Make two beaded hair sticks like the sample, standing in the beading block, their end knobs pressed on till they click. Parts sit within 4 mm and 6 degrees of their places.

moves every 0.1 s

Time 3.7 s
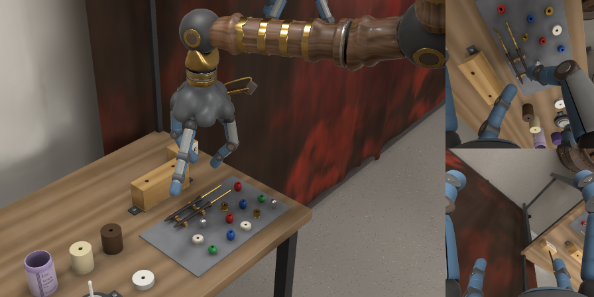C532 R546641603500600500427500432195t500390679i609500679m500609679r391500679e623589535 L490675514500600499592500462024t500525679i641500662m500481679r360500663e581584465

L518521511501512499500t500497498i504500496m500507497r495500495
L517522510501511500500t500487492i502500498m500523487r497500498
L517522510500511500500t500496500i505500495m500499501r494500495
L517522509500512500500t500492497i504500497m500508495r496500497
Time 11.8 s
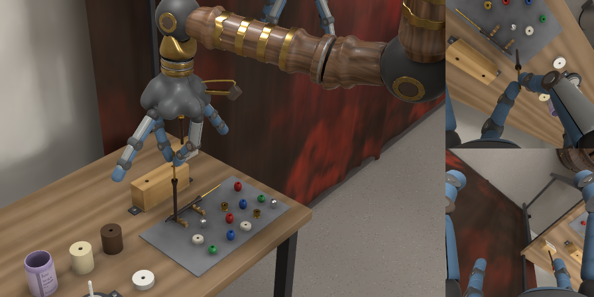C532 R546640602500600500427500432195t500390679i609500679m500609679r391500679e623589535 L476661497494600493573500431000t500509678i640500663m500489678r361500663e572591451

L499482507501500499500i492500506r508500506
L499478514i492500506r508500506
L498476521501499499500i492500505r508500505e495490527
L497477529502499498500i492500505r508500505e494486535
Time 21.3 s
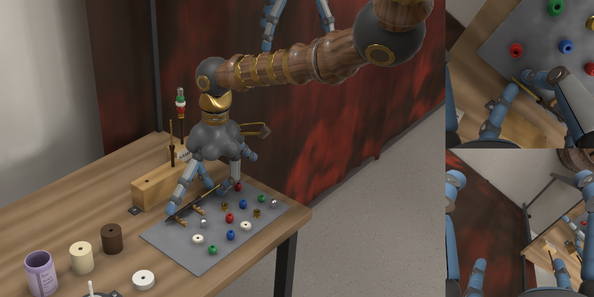C532 R546640602500600500427500432195t500390679i609500679m500609679r391500679e624589534 L496705530500600500575500434013t500516678i640500663m500483678r354500658e564585469

hold
hold
Lt500496500m500504500
hold
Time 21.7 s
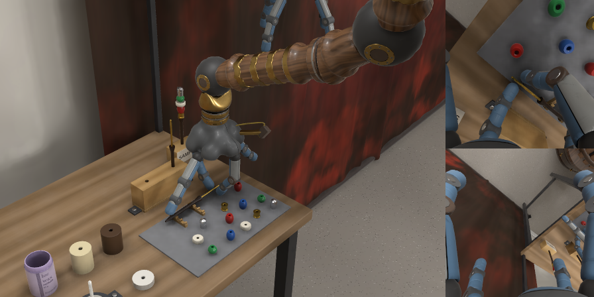C532 R546641602500600500427500432195t500390679i609500679m500609679r391500679e623589535 L496705531500600500575500434012t500515679i640500663m500484679r354500658e564585469

Lt500496500m500504500
Lt500496500m500505500
Lt500496500m500505500
Lt500496500m500505500
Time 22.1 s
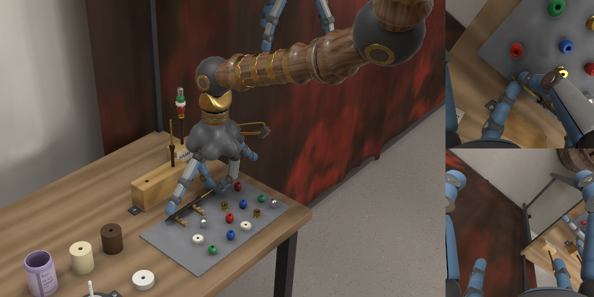C532 R546640602500600500427500432195t500390679i609500679m500609679r391500679e623589535 L496705531500600500575500434002t500510679i640500663m500489679r354500658e564585469

Lt500499500i505500495m500502499r501500501
Lt500500499i505500496r502500502
Li504500496m500501498
Li503500497
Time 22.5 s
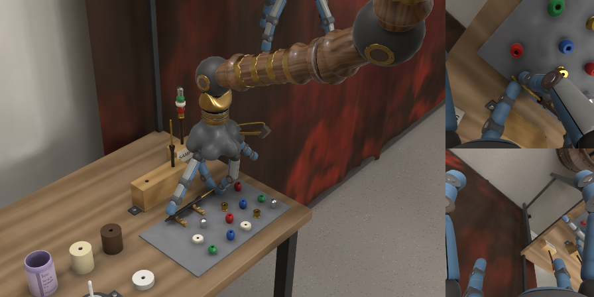C532 R546641602500600500427500432195t500390679i609500679m500609679r391500679e623589535 L496705531500600500575500434002t500511679i641500662m500489679r356500659e564585469

hold
Lt500499499
Lm500501500
L500497498
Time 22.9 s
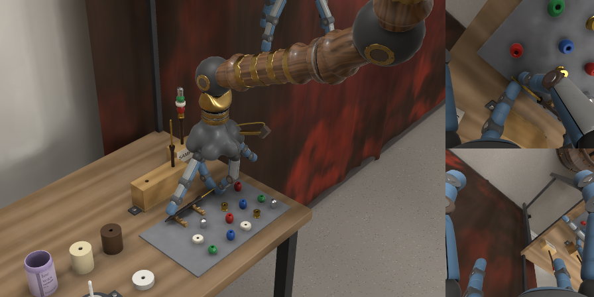C532 R546641602500600500427500432195t500390679i609500679m500609679r391500679e623589535 L496705531500600500575500434002t500511678i639500664m500489679r356500660e564585469

L500494498
L499488498
L499480497
L496471494e511500498
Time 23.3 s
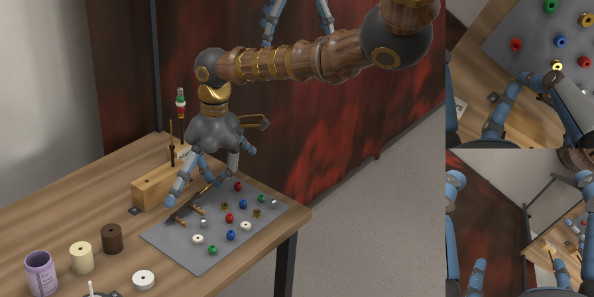C532 R546641602500600500427500432195t500390679i609500679m500609679r391500679e623589535 L495698530500600500575500434002t500511678i639500664m500489679r356500660e567585467

L493463490e511500497
L489459485499500500500e508501494
L485459480498500501500e505502494
L480461475498500501500e501503494
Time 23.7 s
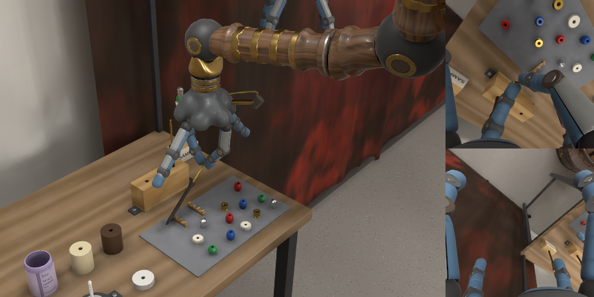C532 R546641602500600500427500432195t500390679i609500679m500609679r391500679e623589535 L489681523498600499575501434002t500511678i639500664m500489679r356500660e572587463

L476465470498500501500t500499500e496503495
L474471468497500502500
L474477467497499502500m500502499
L476482470497499501500
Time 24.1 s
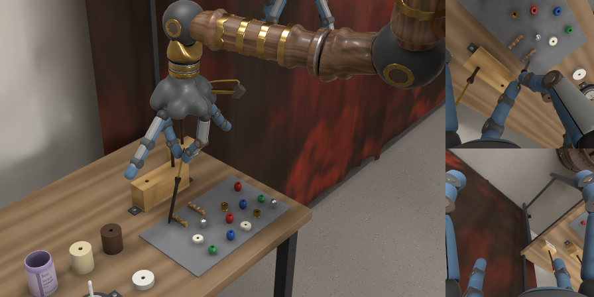C532 R546641602500600500427500432195t500390679i609500679m500609679r391500679e623589535 L478669510496600496575501434002t500511679i639500664m500489679r356500660e570589458

L479487474498500501500
L484490480498500501500
L490492486
L495493492499500501500
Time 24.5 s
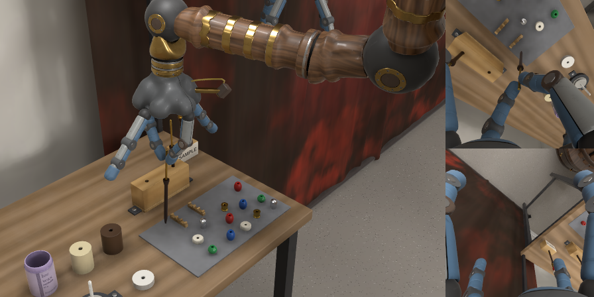C532 R546640602500600500427500432195t500390679i609500679m500609679r391500679e623589535 L471664502495600494575500434002t500511679i638500664m500489679r356500660e567590456

L498495496
L500497498
hold
hold
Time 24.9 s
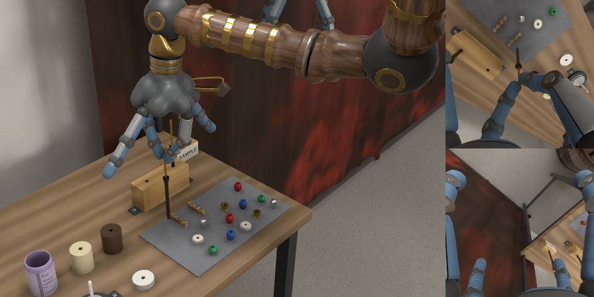C532 R546640602500600500427500432195t500390679i609500679m500609679r391500679e623589535 L471663502494600493575500434002t500511679i638500664m500489679r356500660e566590456

L501497499t500498499m500504498e500497507
L500492500501499500500t500495497i502500498m500508495r503500502
L498485502501497500500t500494497i498500501m500509495r507500506
L496478505501494499500t500494497i496500503r508500506
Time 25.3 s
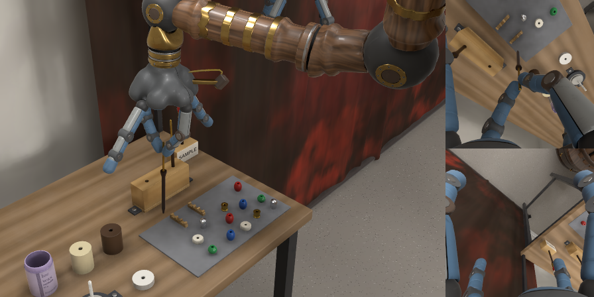C532 R546640602500600500427500432195t500390679i609500679m500609679r391500679e623589535 L470660503494600494577500436000t500510678i636500666m500490678r359500662e567589458

L492474513502491498500i496500503r508500506
L487472520503488498500i498500501r508500506
L483476525503487499500i499500501r508500505
L481483527502487499500r508500505
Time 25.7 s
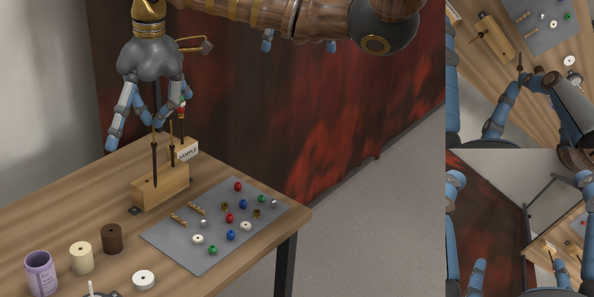C532 R546641602500600500427500432195t500390679i609500679m500609679r391500679e623589535 L464648513499600497588500452000t500509678i627500672m500490678r371500671e563582473

L483490523502489499500e482478534
L487495518502492499500i502500499r506500503
L492499511502495500500
L496500505501497501500r505500502
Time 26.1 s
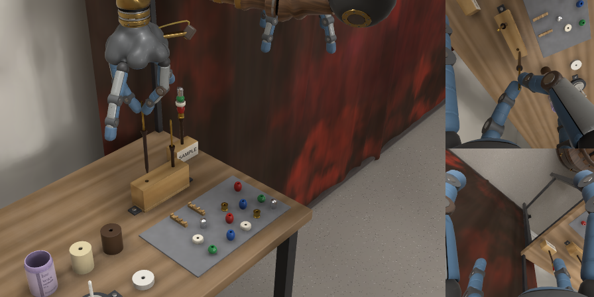C532 R546641602500600500427500432195t500390679i609500679m500609679r391500679e624589534 L458647521500600499593499462000t500509678i629500671m500490678r378500674e556575484

Lr505500502
Lr505500502
hold
hold
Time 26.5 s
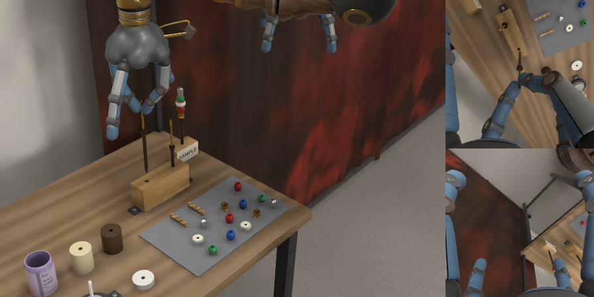C532 R546640602500600500427500432195t500390679i609500679m500609679r391500679e624589534 L458646521500600499593500463000t500509678i629500671m500490678r383500676e556575484

hold
hold
L500500499
hold
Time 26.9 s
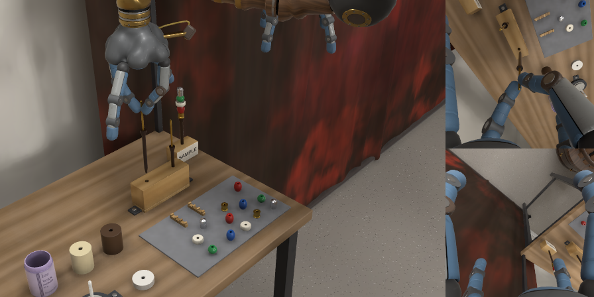C532 R546640602500600500427500432195t500390679i609500679m500609679r391500679e624589534 L458647521500600499593500463000t500509678i629500671m500490678r383500676e556575484

L499502499
L498504499
L498504499
L498504499501500500500
